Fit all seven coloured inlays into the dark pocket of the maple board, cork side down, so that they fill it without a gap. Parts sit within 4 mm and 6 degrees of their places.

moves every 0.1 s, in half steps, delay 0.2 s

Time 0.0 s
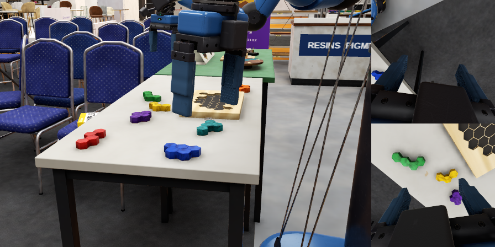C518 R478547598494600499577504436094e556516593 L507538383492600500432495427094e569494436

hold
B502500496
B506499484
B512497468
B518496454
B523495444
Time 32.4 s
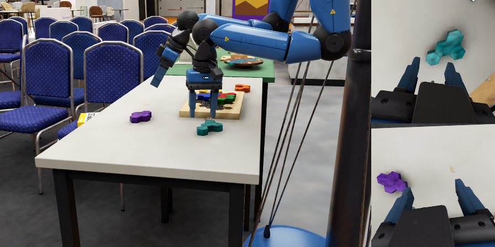C518 R470569574451587509506493600081e576524595 L510581512498600503599502513049e591527495

R449530406493500505500
R458534424494500502500
R473534449494498502500
R486530476
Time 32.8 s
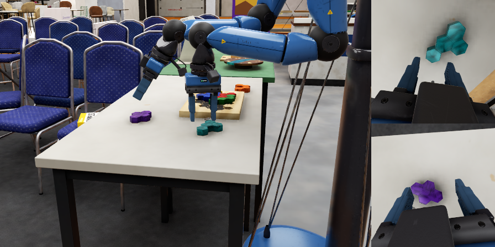C518 R458575552448585505506498600081e562517585 L510583511501600500600499509049e588527496

R494520491
hold
hold
hold
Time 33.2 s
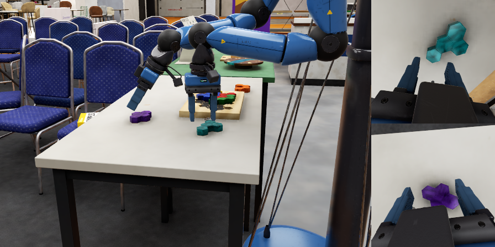C518 R455581547447585503505500600081e556512580 L510583511501600500600499509049e588527496

hold
R496508502
R494516502
R497522503
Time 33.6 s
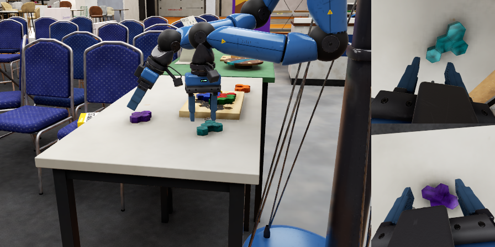C518 R455582547447585503505500600081e555512580 L510583511500600500600499510049e588527496

R501524502
R500522500
R499520498
R500516500
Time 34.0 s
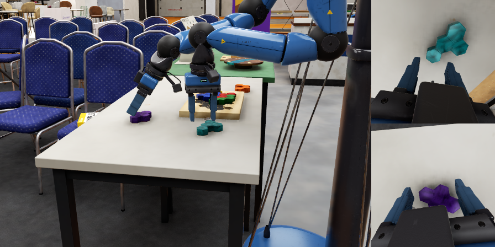C518 R455586547447585503505500600081e554511579 L510583511500600500600499510049e588527496

R500512500500500500460
R500506500500500500460
R500502500500500500460
hold
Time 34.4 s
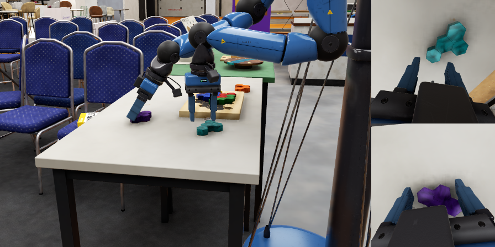C518 R454590547447585503505500600081e552509578 L510583511501600500600499510049e588527496

hold
R502500499500500500460
R502500499500500500490
R500500500500500500490
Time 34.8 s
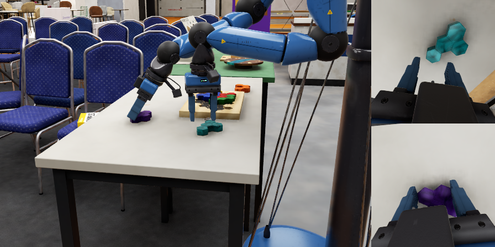C518 R455590547447585503505500600062e552509578 L510583511501600500600499510049e588527496

R500500500500500500490
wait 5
R500488500
R501474502
R503458503500496500500
R510446504500490500500
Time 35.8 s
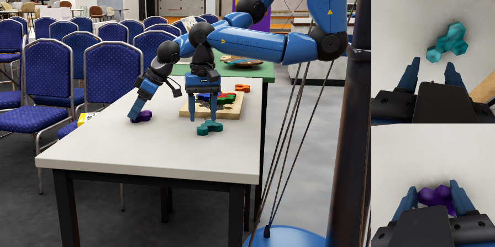C518 R455588547447585503505500600062e553510579 L510583511501600500600499510049e588527496

R525450514500480500500
R545462525500472500500
R568474539498466501500
R584484548500462500500
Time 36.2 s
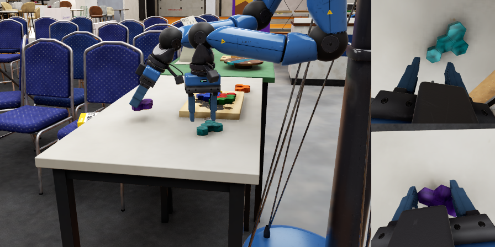C518 R457579548448585498497500600062e560515583 L510583511501600500600499510049e588527496

R593492553501462502500
R593498555500462500500
R595504554500462500500
R595506554500462500500
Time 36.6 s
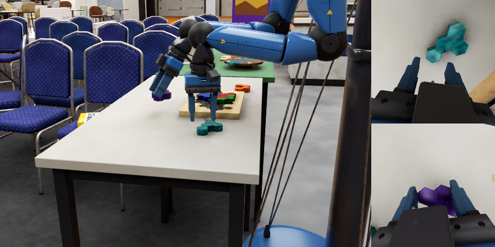C518 R475574558450585484470500595062e580525595 L510583511501600500600499510049e588527496

R593510553500462500500
R588512553500462500500
R576514545500466500500
R560516532500470500500
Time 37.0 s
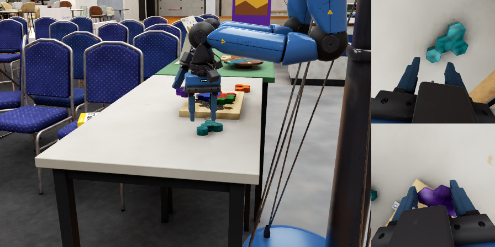C518 R496575570456585470443500582062e600528603 L510583511501600500600499510049e588527496

R539516521502476499500
R520514511502486499500
R508510503499494498500
hold
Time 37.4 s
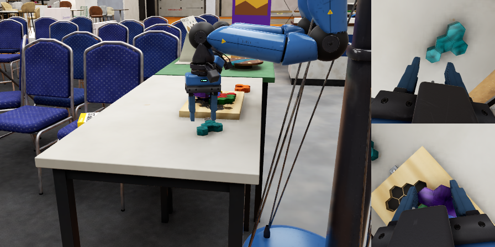C518 R509578578464585460426500567062e610528603 L510583511500600500600500510049e588527496

hold
hold
R501500502 L502508499
R501504502 L502516499
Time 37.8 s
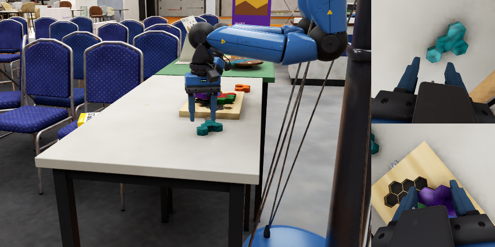C518 R510580578466585459424501565062e610528603 L510583511501600500600499510049e588527496

R500510500 L501522497
R500514500 L499524498
R500516500 L500522500
R500518500 L501520502
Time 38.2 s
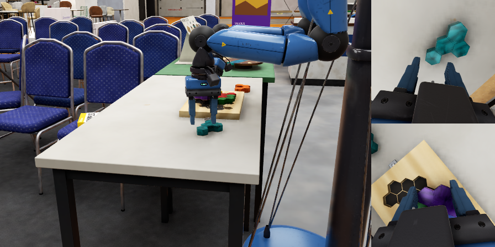C518 R510581579466585459424501565062e610528603 L510587510501600500600499510049e589527496

R500514500 L500516500
R500510500 L500512500498500501460
R500508500 L500506500498500501460
R500506500 L500502500500500500460
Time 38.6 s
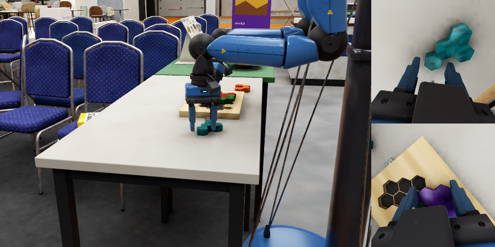C518 R510585579466585459424501565062e610528603 L510591510501600500600499510049e588527496

L500502500500500500460
L500500500500500500469
hold
R500500500
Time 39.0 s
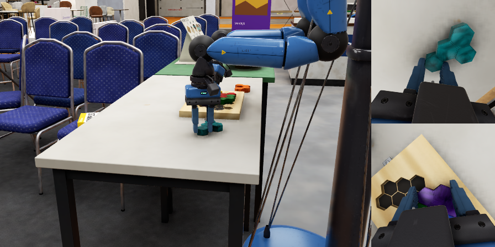C518 R510586579466585459424501565062e610528603 L510591510500600499600500510030e588527496

hold
hold
R500500500500500500510
R500500500500500500508
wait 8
R500494500 L500494500
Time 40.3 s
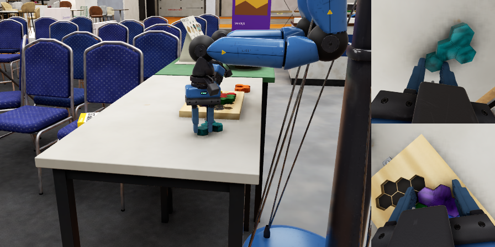C518 R510586579466585459424500565070e610528603 L510591510500600499600500510030e588527496

R500482500 L500484500
R503468503502502499500 L501466502500496500500
R506454509500504496500 L502448506500488500500
R514454524501510491479 L507446517500476500500
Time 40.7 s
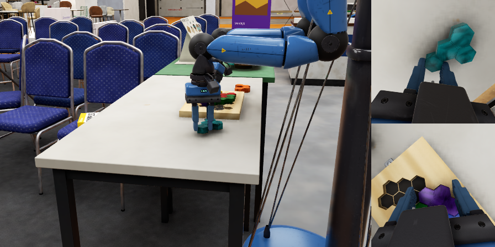C518 R510584579466585460424500565070e610528603 L510589510500600499599500510030e588527496

R528466549503516486500 L513454538500460500500
R543480573503524480500 L522468560500446500500
R553490593504532477500 L529480583502440499500
R559498603507534474500 L535490598502440499500
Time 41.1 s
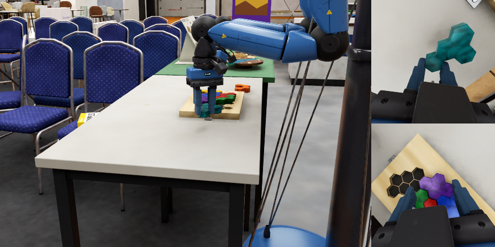C518 R515575586469588464431506572066e612528602 L512578517500600499594500533030e589527495

R561500607507536474500 L538498603502440499500
R561504607507536475500 L536506604502438499500
R563508606510536477500 L535510602502438499500
R561508607511538478500 L533512592502440499500
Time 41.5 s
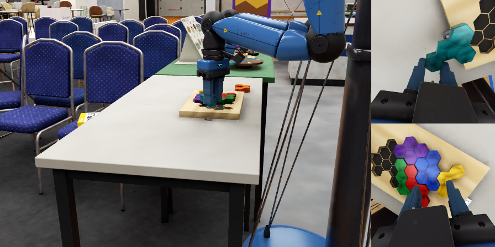C518 R529574612479595475458514590049e616527598 L521577541500600499565501576030e583527492

R561510609511538478500 L526514576502442499500
R561514609513538480500 L518516555502450499500
R562516604513538480500 L511516532502466499500
R556518596514536481500 L506512515502482499500
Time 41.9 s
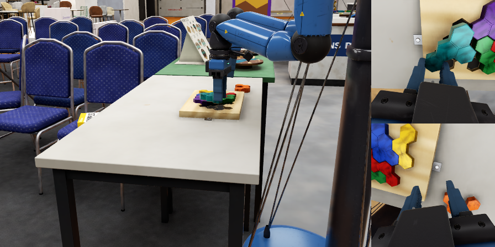C518 R541576633488598486483512598049e614527595 L526580556500600499531501595030e577528495

R546520581514534486500
R534522557513526488500
R520522533510516492500
R509514516505510496500
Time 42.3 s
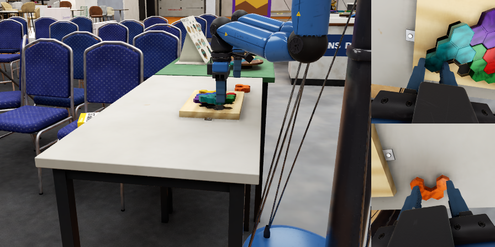C518 R553581653498600498512503599049e608528596 L527582559501600500520500598030e576528496

R503506507
hold
hold
hold
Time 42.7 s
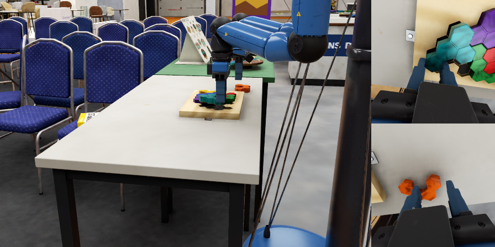C518 R554583655500600500517500599049e608528596 L527582559501600500520500598030e576528496

R498508501 L500502500500498500500
R496516502500498500500 L500504500
R496522502 L500508500
R497524499 L500514500
R499524498 L500518500
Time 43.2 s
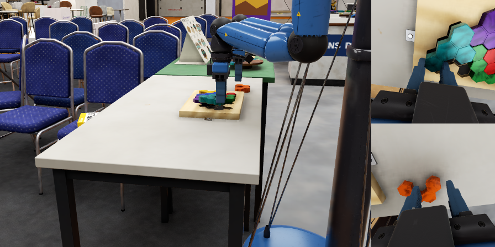C518 R553585655500600500516500599049e608528597 L527583559501600500519500598030e576528496

R500520500 L500516500
R500516500 L502512499
R500512500500500500460 L502510499
R500506500502500499460 L500508500
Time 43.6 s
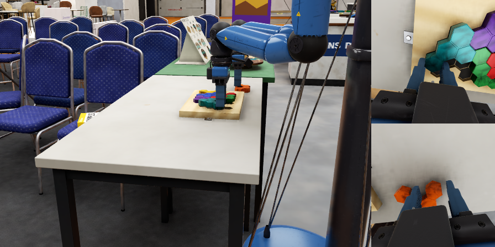C518 R553590655500600500516500599049e607528597 L527586559501600500519500598030e576528496

R500502500502500499460 L500506500
R502502499 L500504500
R502500499498500501460
R500500500498500501469
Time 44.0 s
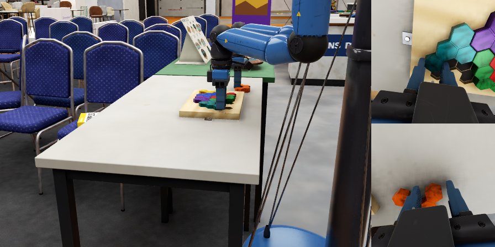C518 R553592655500600500516500599038e608528597 L527588559501600500519500598030e576528496

hold
R500500500
hold
hold
L500502500500500500510
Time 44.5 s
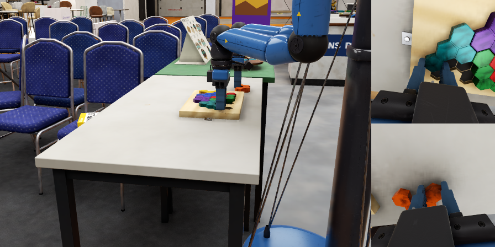C518 R553592655500600500516500599030e607528597 L527588559501600500519500598030e576528496

L500502500500500500508
hold
hold
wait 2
R500494500 L500492500
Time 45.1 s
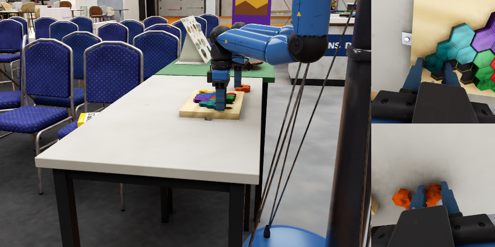C518 R553592655500600500516500599030e607528597 L527588559501600500519500598038e576528496

R500482500 L500482500
R500470500500498500500 L500462500501498502500
R499464498500494500500 L497438499503494507500
R500462494500488500500 L490424491509486518540
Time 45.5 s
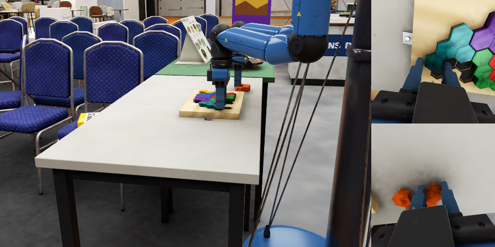C518 R553590655500600500516500599030e607528597 L527586559501600500519500598038e576528496

R498464486500480500500 L480424478516476528540
R496468474500470500500 L466436453519470531540
R492474460500462500500 L451454423521466530540
R490482448500452500500 L441472403520466528540
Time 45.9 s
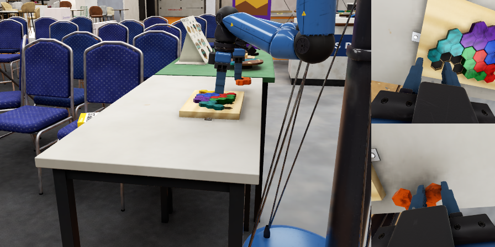C518 R553582654500600500506500600030e608528596 L525571557488599506509495599038e580528491

R488486438500444500500 L437484394518466523540
R486490434498438501500 L442492399516466517530
R486494432498436501500 L449496413512468514500
R487496432498436501500 L462498433510472509500
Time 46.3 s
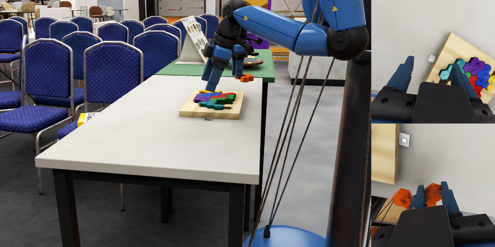C518 R550577641500600501465499594030e615527593 L511564535464592516483477596085e600523483

R486496432500436500500 L476500456507480506500
R485498431500436500500 L485500474503488503500
R486498428498436501500
R486498428497436499500
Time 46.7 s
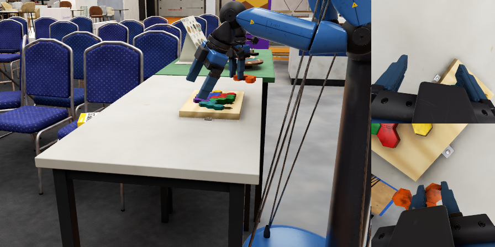C518 R548577628500600501429500570030e620526595 L505563523456589515469470590094e605522488

R487500430497436499500
R485500431498436501500
R485502431498436501500
R485502431500436500500
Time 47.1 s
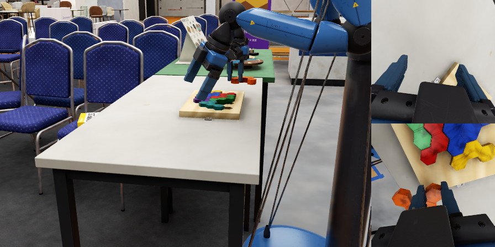C518 R544576610500600500402500521030e623526601 L504563521456588514467469589094e605522489

R486502428500436500500
R484502429498436501500
R485502431497436499500
R485502431499434498500
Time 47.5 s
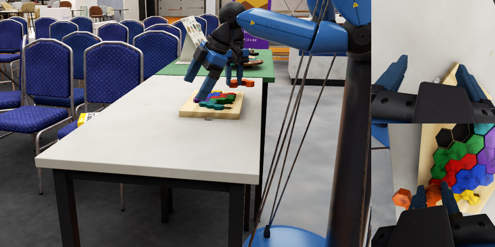C518 R542577596500600501402500478030e621526605 L504563521456588514467469589094e605522489

R485504431500434500500
R485506431498436501500
R486506434498438501500
R489506440500442500500
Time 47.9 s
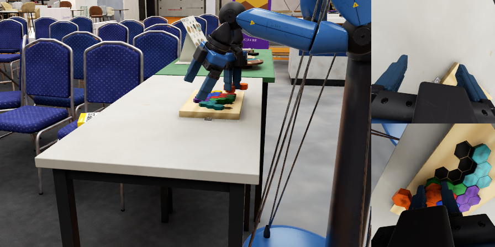C518 R538578579500600501430501429030e611528607 L504563521456588514467469589094e605522489

R490506448500450500500
R492506458500458500500
R494508468498466501500
R495508478498476501500
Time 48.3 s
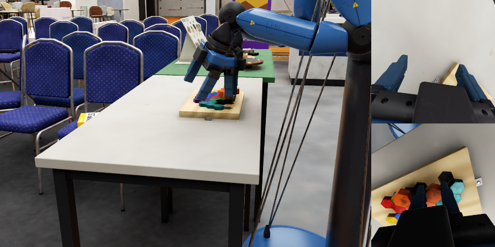C518 R536580566500600501465501406030e605528605 L504563521456588514467469589094e605522489

R497506488500486500500
R498504494500492500500
hold
hold
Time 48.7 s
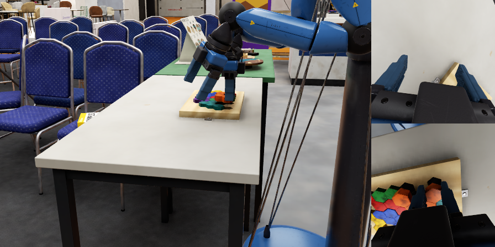C518 R535581562500600500480500402030e603528604 L504563521456588514467469589094e605522489

hold
R503500501
R503504501
R500510500
R500514500
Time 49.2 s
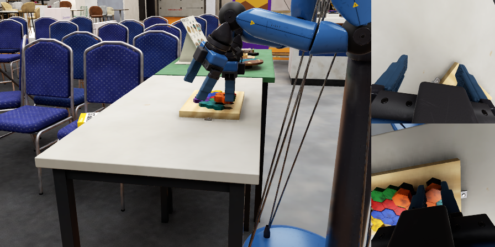C518 R535582562500600500481500402030e603528604 L504563521456588514467469589094e605522489

R500516500
R500518500
R500514500
R500510500
